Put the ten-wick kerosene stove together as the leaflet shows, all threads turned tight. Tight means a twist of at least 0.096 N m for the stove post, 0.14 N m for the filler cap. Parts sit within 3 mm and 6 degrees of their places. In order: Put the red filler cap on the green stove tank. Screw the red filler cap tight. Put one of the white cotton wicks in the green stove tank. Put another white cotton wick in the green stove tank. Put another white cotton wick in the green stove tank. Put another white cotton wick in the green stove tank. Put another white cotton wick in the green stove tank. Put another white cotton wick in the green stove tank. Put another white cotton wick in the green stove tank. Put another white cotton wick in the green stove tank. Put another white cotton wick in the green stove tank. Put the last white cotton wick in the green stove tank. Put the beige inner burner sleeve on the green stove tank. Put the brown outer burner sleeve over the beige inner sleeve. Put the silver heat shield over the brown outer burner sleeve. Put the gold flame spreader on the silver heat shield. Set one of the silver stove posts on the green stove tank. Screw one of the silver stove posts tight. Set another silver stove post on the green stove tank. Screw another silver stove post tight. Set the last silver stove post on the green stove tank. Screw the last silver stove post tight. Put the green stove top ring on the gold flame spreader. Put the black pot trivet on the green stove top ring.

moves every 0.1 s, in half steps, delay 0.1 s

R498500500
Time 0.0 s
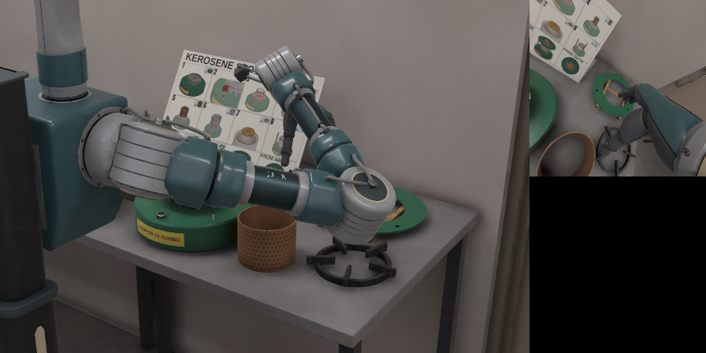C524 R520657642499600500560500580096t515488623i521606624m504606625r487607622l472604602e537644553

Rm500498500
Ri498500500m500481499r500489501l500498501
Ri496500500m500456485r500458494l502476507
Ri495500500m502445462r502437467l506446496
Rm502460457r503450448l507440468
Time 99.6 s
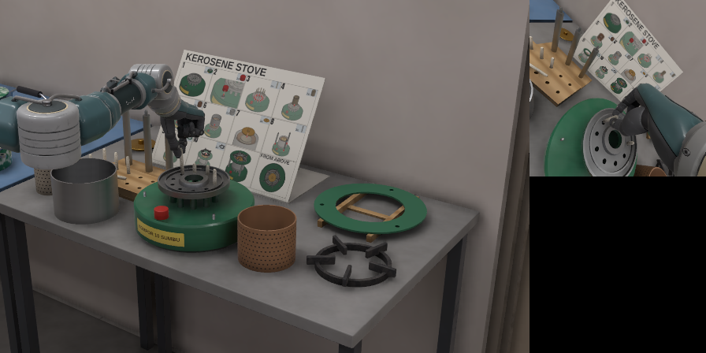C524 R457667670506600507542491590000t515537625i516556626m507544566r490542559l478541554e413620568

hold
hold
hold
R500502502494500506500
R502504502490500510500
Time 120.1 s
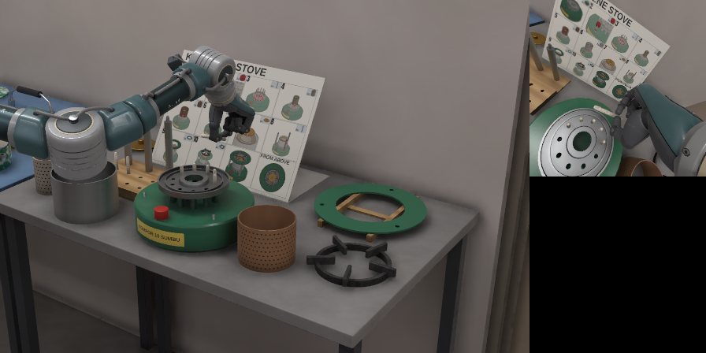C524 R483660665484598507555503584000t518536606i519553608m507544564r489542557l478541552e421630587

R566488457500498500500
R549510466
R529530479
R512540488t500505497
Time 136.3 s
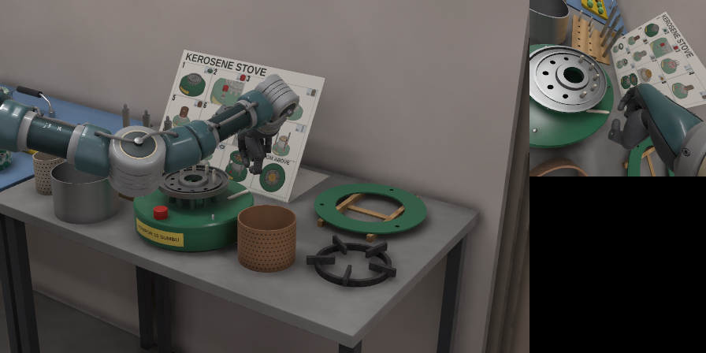C524 R492679665500600500460500592009t517530606i518564608m506543574r490541565l478539559e444642592

R488522510
R494520504
R496512500
hold
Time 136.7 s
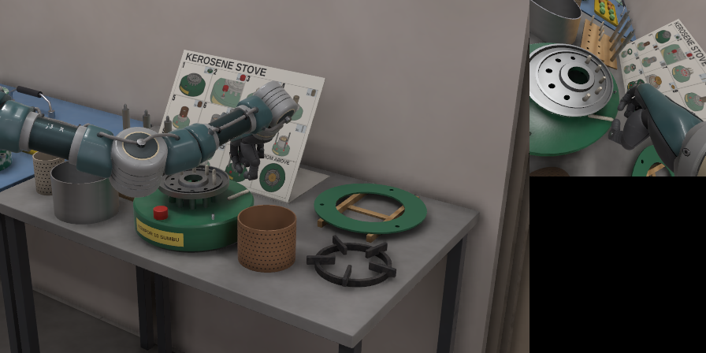C524 R490683667500600500455500589009t517530606i518564608m506543574r490540566l478539559e443643594

hold
R498500500
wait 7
R496510502500498498500
R496522502
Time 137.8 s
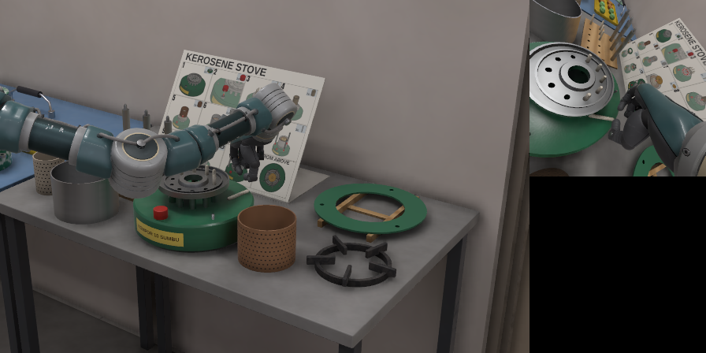C524 R490684667500600500455500589009t517530606i518564608m506543574r490540566l479539559e443644594

R498534502
R498540502
R498536502500498500500
R498524500
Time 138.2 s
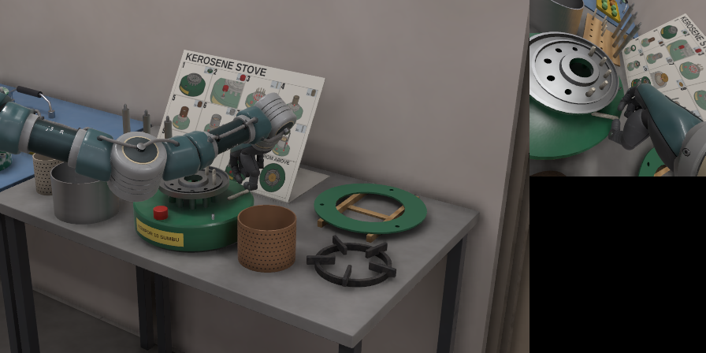C524 R490691667500600500454500589009t517530606i518564608m506543574r490540566l479539559e442647595

R498510500
hold
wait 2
R498502498
hold
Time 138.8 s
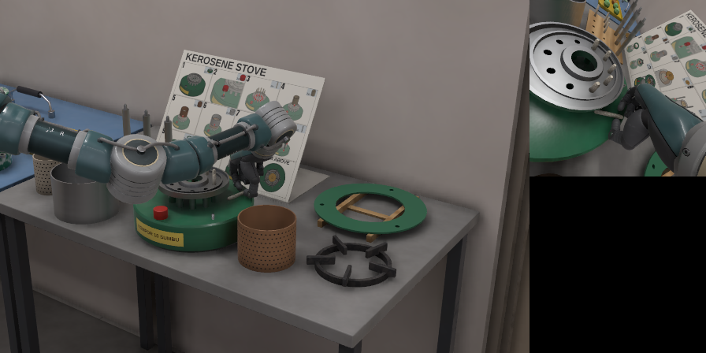C524 R490693667500600500454500589009t517530606i518564608m506543574r490540566l479539559e442647595

R498504500
hold
R496502500
hold
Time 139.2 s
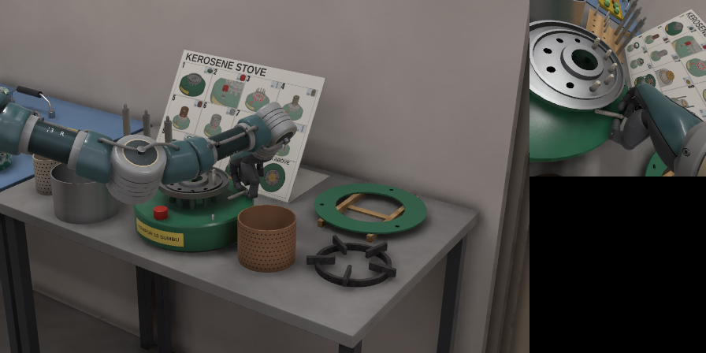C524 R490694667500600500454500589009t517530606i518564608m506543574r490540566l479539559e442647595

hold
hold
Rt500505500i500495500
hold
Ri500495500
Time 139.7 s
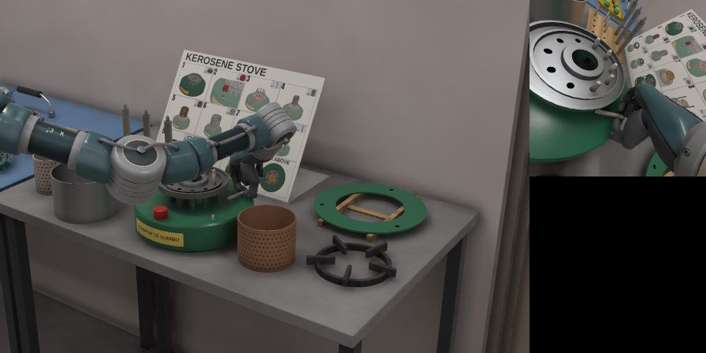C524 R490694667500600500454500589004t517533606i518561608m506543574r490540566l479539559e442647595

Ri501495500
Rt500501500i501495500
Rt500501500i501495500
Rt500502500i500495500
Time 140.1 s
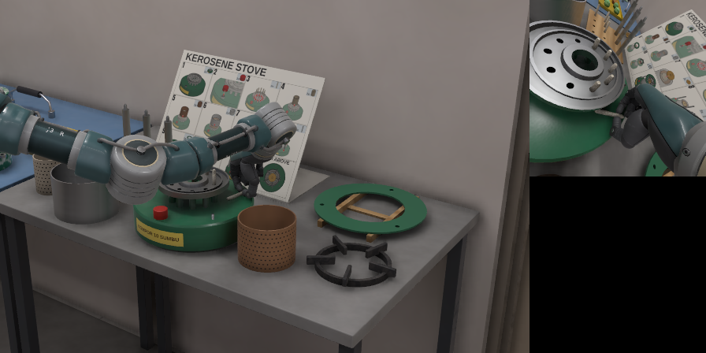C524 R490694667500600500454500589000t517535607i519556608m506543574r490540566l479539559e442647595

Rt500499499i500499499
Rt500502498i500498498m500500499r500501499l500500499
R498504500t501503498i501497498m500500497r500500497l501500497
hold
